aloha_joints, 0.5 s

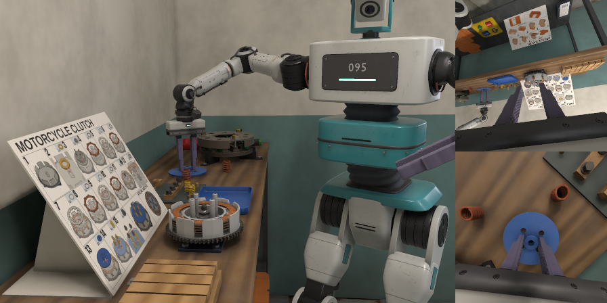R joints 70 119 -92 110 -87 69 -73, 197 -590 844, 0 0 -100, 89 -45 0, 33. L joints 4 47 16 121 101 -82 -41, 415 215 997, 33 -80 -50, 92 38 0, 40. Torso joints 342. Base. Camera 1229 463 1196, -75 -63 -20, -64 77 -2
[0.072, 0.815, 0.283, 2.109, 1.757, -1.434, -0.710, 0.31, 1.230, 2.077, -1.608, 1.917, -1.525, 1.199, -1.279, 0.26, 0.342, 0.000, 0.000, 0.000]

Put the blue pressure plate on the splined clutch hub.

[0.070, 0.814, 0.282, 2.108, 1.755, -1.434, -0.712, 0.31, 1.263, 2.089, -1.390, 1.984, -1.466, 1.430, -1.274, 0.00, 0.343, 0.000, 0.000, 0.000]
